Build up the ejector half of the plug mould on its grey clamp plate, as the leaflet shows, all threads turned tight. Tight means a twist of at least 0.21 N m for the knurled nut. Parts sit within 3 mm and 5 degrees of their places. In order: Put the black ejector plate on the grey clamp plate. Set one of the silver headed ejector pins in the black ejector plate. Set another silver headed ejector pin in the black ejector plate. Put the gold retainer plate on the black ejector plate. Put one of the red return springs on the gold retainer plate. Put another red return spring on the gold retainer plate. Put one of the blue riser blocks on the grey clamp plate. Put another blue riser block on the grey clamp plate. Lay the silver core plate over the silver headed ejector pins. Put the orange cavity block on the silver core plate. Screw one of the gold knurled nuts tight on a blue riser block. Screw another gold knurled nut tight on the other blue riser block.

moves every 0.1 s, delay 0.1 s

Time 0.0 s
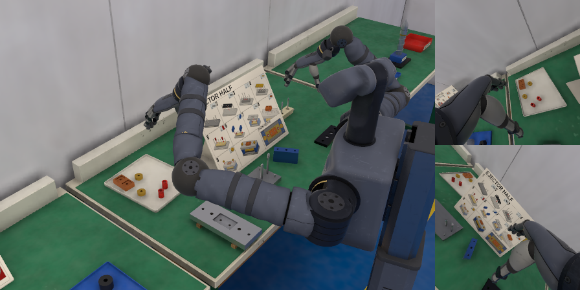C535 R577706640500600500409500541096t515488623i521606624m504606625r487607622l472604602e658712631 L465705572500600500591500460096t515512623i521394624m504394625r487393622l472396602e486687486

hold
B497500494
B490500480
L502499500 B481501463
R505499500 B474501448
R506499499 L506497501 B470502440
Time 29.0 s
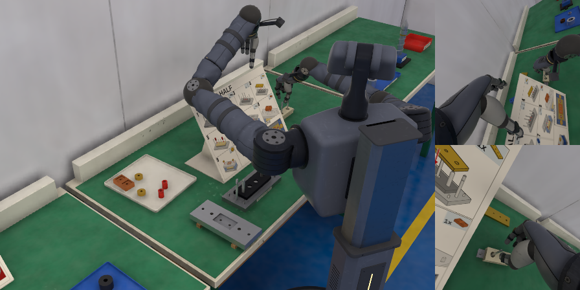C535 R570757708496600506441493581011t515528625i515565625m506544574r490540566l479539559e651725640 L532692667500600500499500400096t515512623i521394624m504394625r487393622l472396602e487686591

R501513500
R501506499
hold
hold
Rt500505500i500497500
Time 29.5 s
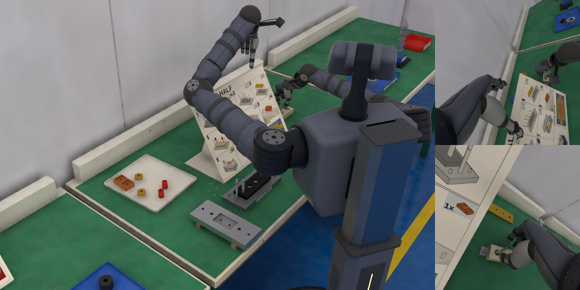C535 R570763708496600506441493581011t515528625i515565625m506544574r490540566l479539559e651727639 L532692667500600500499500400096t515512623i521394624m504394625r487393622l472396602e487686591

Rt500506500i500496500
Rt500506500i500495500
R500500500t500505500i500495500
Rt500505500i500495500
Rt500505500i500495500
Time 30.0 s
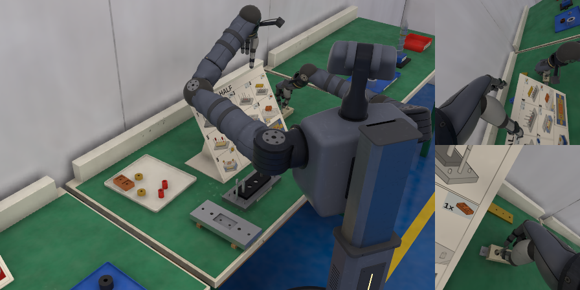C535 R570763708497600506441493581001t515536625i516559626m506544574r490540566l479539559e651727639 L532692667500600500499500400096t515512623i521394624m504394625r487393622l472396602e487686591

Rt500505500i500495500
Rt500503500
Rt501505498i501495498m500500499r500500499
Rt501506497i501494497m500500497r500500497l500500497
Rt501509497i501492497l501500497
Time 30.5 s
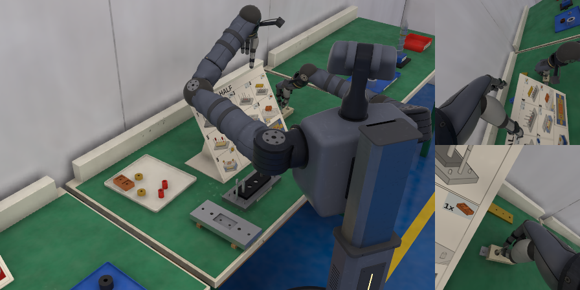C535 R570763708496600506441493581000t515538625i516556626m506544574r490540565l478539559e651727639 L532692667500600500499500400096t515512623i521394624m504394625r487393622l472396602e487686591

Ri501492498m500500497r500500497
Rm500500497r500500497l501501498
Rm500500497l500500498
hold
R500499500m500500497r500501498l500501498
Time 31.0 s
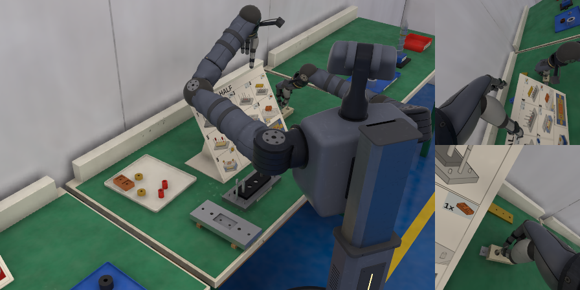C535 R570763708496600506441493581000t515539625i516555626m506544569r490540561l479540555e651727639 L532692667500600500499500400096t515512623i521394624m504394625r487393622l472396602e487686591

R500493500
R500484500
R500473499500499500500
R499464496500498500500e503483505
R499459487500496500500e507482505
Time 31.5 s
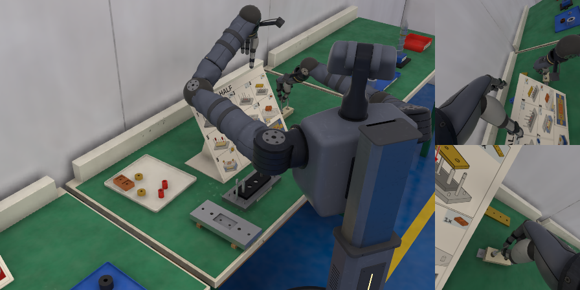C535 R570754708496600506440493580000t515539625i516555626m507544566r490541559l479541553e651725640 L532692667500600500499500400096t515512623i521394624m504394625r487393622l472396602e487686591

R498457477500494500500e509484504
R497466464500493500500
R496477454500493500500
R495489449499492500500
R495494447499491500500
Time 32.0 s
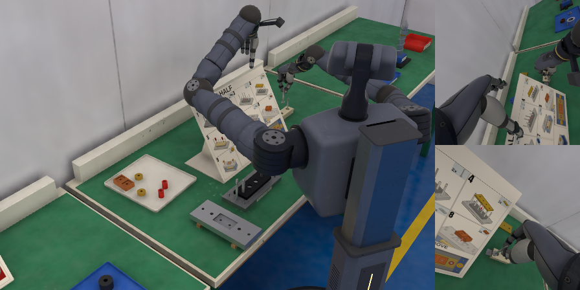C535 R569737690495600506432492573000t515539625i516555626m507544566r490541559l479541553e656719642 L532692667500600500499500400096t515512623i521394624m504394625r487393622l472396602e487686591

R495497447499491500500
R493498446499491500500
R492498447499490499500e502501499
R491497447499490499500
R488497447499490500500
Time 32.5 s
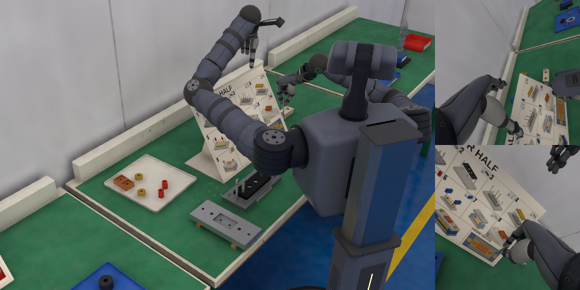C535 R565735661495600505420493560000t515539625i516555626m507544566r490541559l479541553e661721640 L532692667500600500499500400096t515512623i521394624m504394625r487393622l472396602e487686591

R486498447499490500500
R485497449499489500500
R483497449499489500500
R481497450500490500500
R479496451500490500500
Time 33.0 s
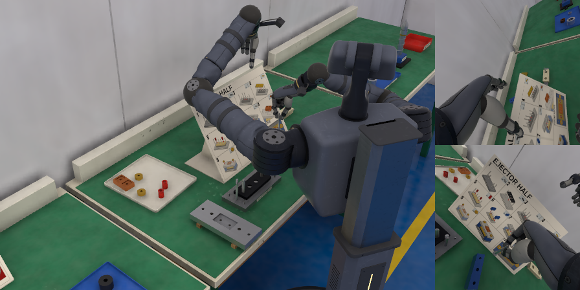C535 R557733633494600503410493543000t515539625i516555626m507544566r490541559l479541553e653723641 L532692667500600500499500400096t515512623i521394624m504394625r487393622l472396602e487686591

R477496452499490500500
R475497452499490500500
R474497453500490500500
R473497454500491500500
R473500455500491500500
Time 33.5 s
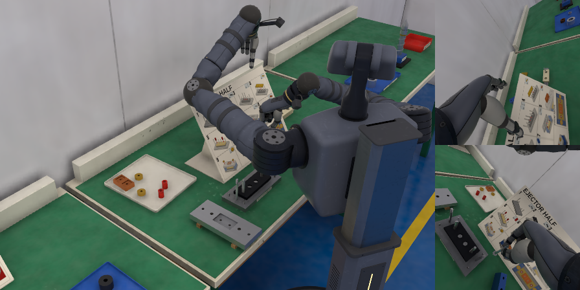C535 R544731606493600502403493525000t515539625i516555626m507544566r490541559l479541553e633722640 L532692667500600500499500400096t515512623i521394624m504394625r487393622l472396602e487686591

R473505455500492500500e461496490
R476517459499492500500e471497491
R479529465499493500500e482491496
R486538476500494501500e494484502
R493543487500495501500e502492503
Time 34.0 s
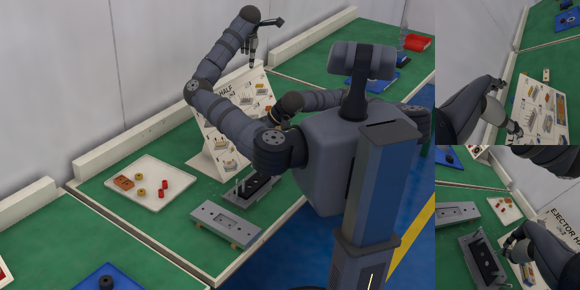C535 R531741584494600501401494511000t515539625i516555626m507544566r490541559l479541553e614718636 L532692667500600500499500400096t515512623i521394624m504394625r487393622l472396602e487686591

R498536496499496501500e507506501
R500525499e506511499
R501513500
hold
hold
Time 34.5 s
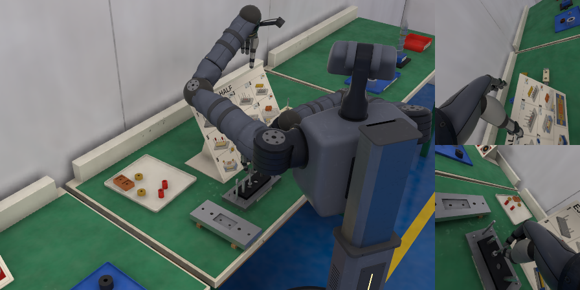C535 R530755582493600500400493506000t515539625i516555626m507544566r490541559l479541553e616719636 L532692667500600500499500400096t515512623i521394624m504394625r487393622l472396602e487686591

R500500500
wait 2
R501502501501500502500
R502504501501500504500
R502505500500500503500
R501505500
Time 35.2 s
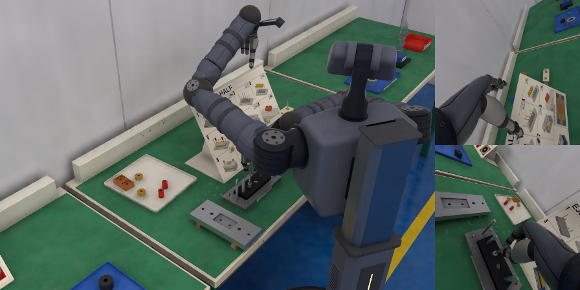C535 R530756583490600501401490506000t515539625i516555626m507544566r490541559l479541553e617721636 L532692667500600500499500400096t515512623i521394624m504394625r487393622l472396602e487686591

R500504500
hold
hold
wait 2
R500501500
hold
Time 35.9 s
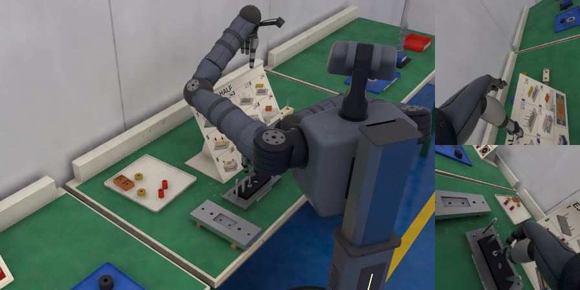C535 R530757583489599501401489506000t515539625i516555626m507544566r490541559l479541553e618722636 L532692667500600500499500400096t515512623i521394624m504394625r487393622l472396602e487686591

R501501500
hold
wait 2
Rt501504499i501496499
Rt499500500i500499500
Rt500499500i500501500
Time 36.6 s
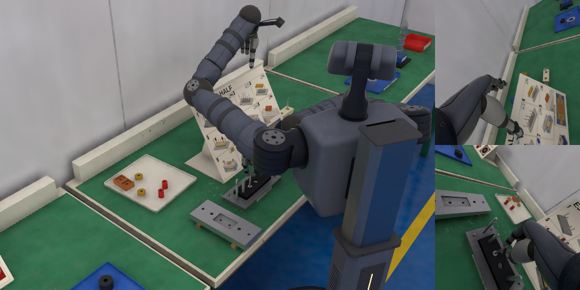C535 R530758583489599501401489506000t515539625i516556626m506544566r490541559l479541553e618722636 L532692667500600500499500400096t515512623i521394624m504394625r487393622l472396602e487686591

Rt500497500i499503500
Rt500496500i499504500
Rt500493499i499507499m500500502r500500502l500499501
Rt500493499i499507499l500499504
Ri500505500m500500502l500499504
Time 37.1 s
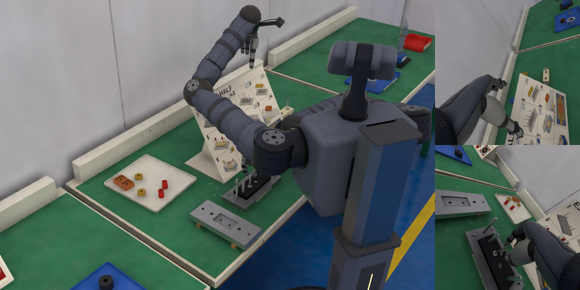C535 R530758583489599501401489506005t514532624i515561626m507544567r490541560l479540554e618722636 L532692667500600500499500400096t515512623i521394624m504394625r487393622l472396602e487686591

Ri500502500m500500502r500500502l500499504
Rm500500502
Rm500500502r500500502
Rm500500502r500500502l500500501
Rm500500502
Rm500500502r499500502
Rm500500502
Rr500499501l501500500
Rm499500502r500499501
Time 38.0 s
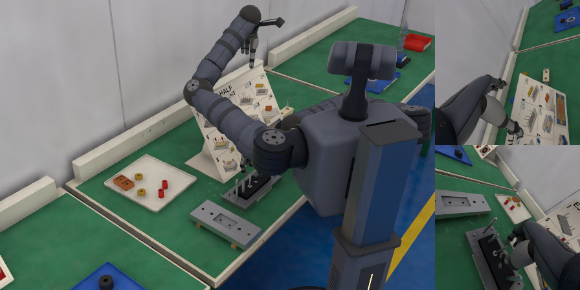C535 R530758583489599501401489506010t514529624i515565625m507544573r490541565l478539559e618722636 L532692667500600500499500400096t515512623i521394624m504394625r487393622l472396602e487686591

R501498505i500501500
R502494515500501500500m500500501
R503491528500502500500
R505487539500503500500
R507485546500504500500
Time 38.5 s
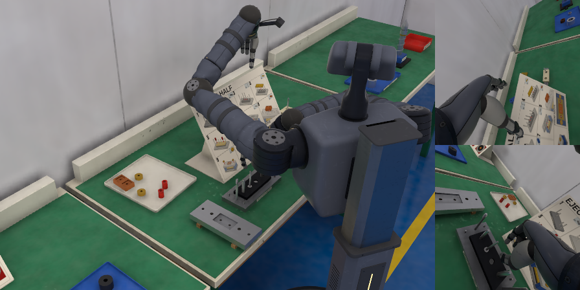C535 R531755591489599501401489508011t514529624i515566625m506544574r490540566l479539559e622720638 L532692667500600500499500400096t515512623i521394624m504394625r487393622l472396602e487686591

R507484549500504500500
R507484550500504499500e527483509
R507484550500505499500e523483507
R507484550500505500500e522486505
R507484549500505500500
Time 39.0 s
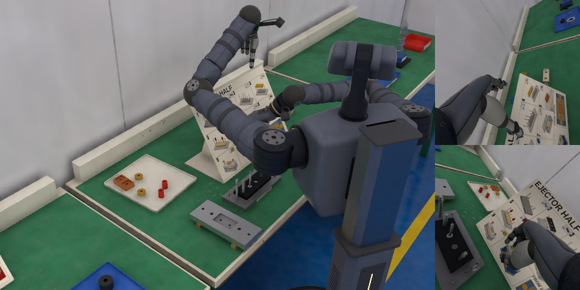C535 R535746618490600502402490517011t514529624i515566625m507544574r490540566l479539559e637712643 L532692667500600500499500400096t515512623i521394624m504394625r487393622l472396602e487686591

R509484549500505500500
R511484549500506499500
R512484549500506499500
R513484548500506500500
R516484548500506500500
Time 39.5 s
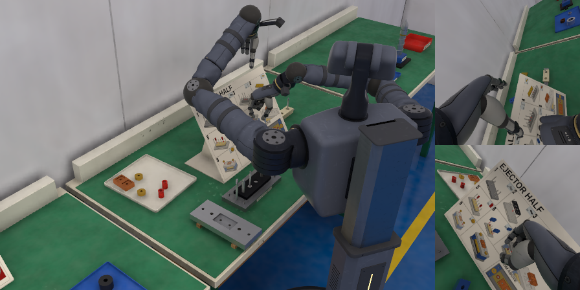C535 R540737646491600502404491527011t514529624i515566625m507544574r490540566l479539559e646707645 L532692667500600500499500400096t515512623i521394624m504394625r487393622l472396602e487686591

R517483547501506499500e511488501
R518484547501506499500e511487499 Le499497498
R520484546500506500500
R522483545500506500500
R523484544500506499500
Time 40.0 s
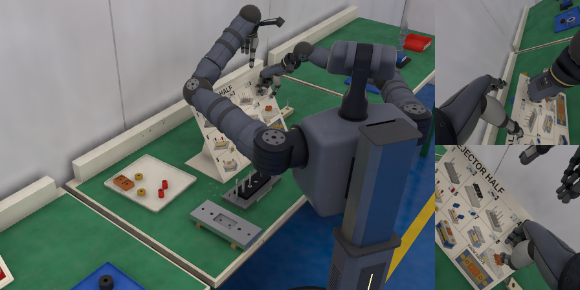C535 R551729671492600503408492538011t514529624i515566625m507544574r490540566l479539559e652701645 L532692667500600500499500400096t515512623i521394624m504394625r487393622l472396602e487685591

R524484544500506499500
R525484543500505500500
R526484543500505500500
R526484543500505499500
R526488543501505499500
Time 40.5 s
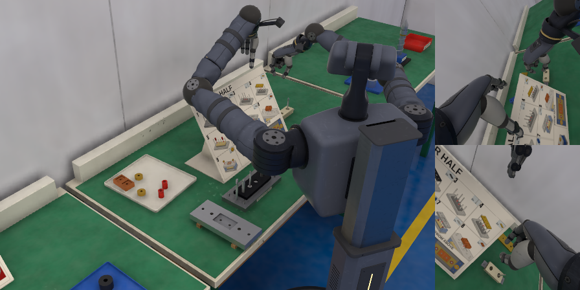C535 R564720696493600503412493547011t514529624i515566625m507544574r490540566l479539559e654697645 L532692667500600500499500400096t515512623i521394624m504394625r487393622l472396602e487685591

R526495543501505500500
R524511539500505500500
R519528532500504500500e496508501
R512542521501503499500e500516500
R506549510501503499500e505521499
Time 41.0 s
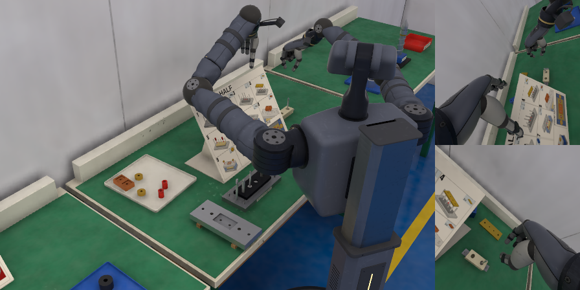C535 R577725716494600503416493554011t514529624i515566625m507544574r490540566l479539559e651697645 L532692667500600500499500400096t515512623i521394624m504394625r487393622l472396602e487685591

R503552503
R501549501
R500543500
R500531499
R500518499
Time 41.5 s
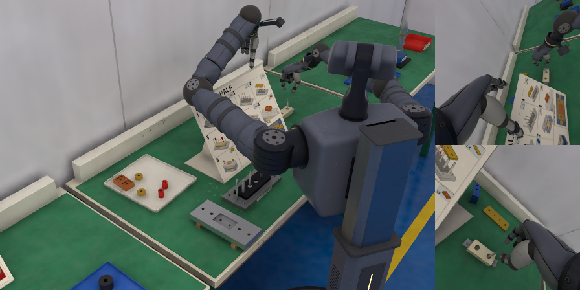C535 R578751718495600504417494555011t514529624i515566625m507544574r490540566l479539559e652709644 L532692667500600500499500400096t515512623i521394624m504394625r487393622l472396602e487685591

hold
hold
hold
hold
R500510500
R500519500
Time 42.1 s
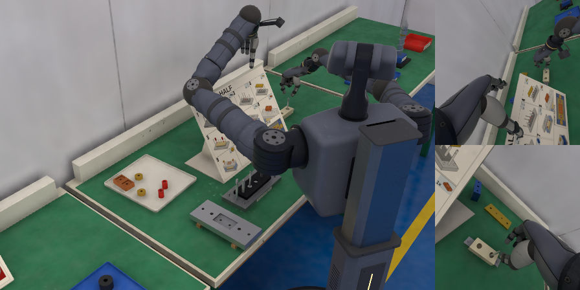C535 R578754718495600504417493555011t514529624i515566625m507544574r490540566l479539559e652712644 L532692667500600500499500400096t515512623i521394624m504394625r487393622l472396602e487685591

R500521499
R500516500
R500509500
hold
hold
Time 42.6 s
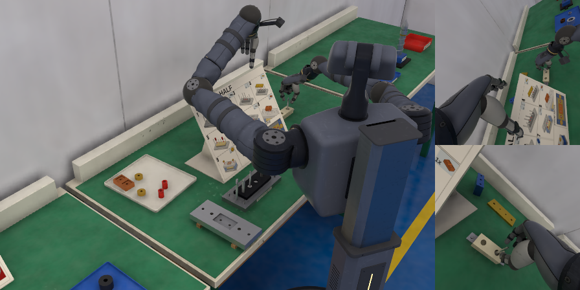C535 R578763718495600504417494555011t514529624i515566625m507544574r490540566l479539559e651716643 L532692667500600500499500400096t515512623i521394624m504394625r487393622l472396602e487685591

R501499499t501503500i500496500
Rt501504500i500495500
R501500500i500495500
Rt500503501i500495500
Rt500503501i501495500
